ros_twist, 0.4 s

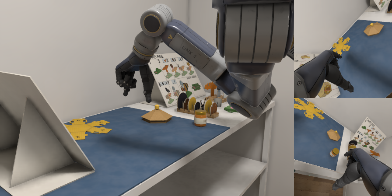R 426 -235 166, 0 0 -100, 100 0 0, 72, tips 15 -12 123, 16 105 124, 6 43 74, -10 40 66, -21 39 60. L 490 145 182, -1 0 -100, -100 0 1, 72, tips 15 12 123, 16 -106 124, 6 -44 74, -10 -40 66, -21 -39 60. Base. Camera -156 606 340, 77 -60 -21, -61 -79 0

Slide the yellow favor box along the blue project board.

right_twist: {linear: {x: -0.003, y: -0.001, z: 0.001}, angular: {x: 0.00, y: 0.00, z: 0.00}}
right_gripper: {position: 0.072}
right_thumb: {thumb_x: 0.000, thumb_y: 0.000, thumb_z: 0.000}
right_index: {index_x: 0.000, index_y: 0.000, index_z: 0.000}
right_middle: {middle_x: 0.000, middle_y: 0.000, middle_z: 0.000}
right_ring: {ring_x: 0.000, ring_y: 0.000, ring_z: 0.000}
right_little: {little_x: 0.000, little_y: 0.000, little_z: 0.000}
left_twist: {linear: {x: -0.003, y: -0.001, z: 0.001}, angular: {x: 0.00, y: 0.00, z: 0.00}}
left_gripper: {position: 0.072}
left_thumb: {thumb_x: 0.000, thumb_y: 0.000, thumb_z: 0.000}
left_index: {index_x: 0.000, index_y: 0.000, index_z: 0.000}
left_middle: {middle_x: 0.000, middle_y: 0.000, middle_z: 0.000}
left_ring: {ring_x: 0.000, ring_y: 0.000, ring_z: 0.000}
left_little: {little_x: 0.000, little_y: 0.000, little_z: 0.000}
cmd_vel: {linear: {x: 0.055, y: 0.010}, angular: {z: -0.078}}
